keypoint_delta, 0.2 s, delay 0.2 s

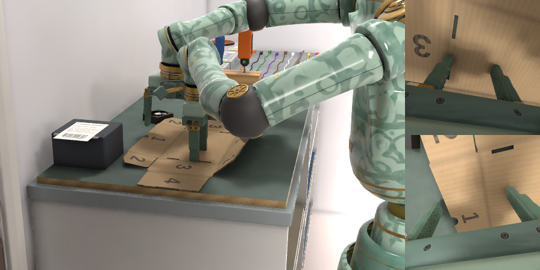R -76 430 1392, -7 100 2, 97 7 -23, 106. L -6 449 1253, 0 100 0, 23 0 97, 64. Base. Camera 478, 0 31 95, 100 -1 0

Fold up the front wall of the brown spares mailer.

R480516504528517493528486492 L498510499502501505501500495 B500500500
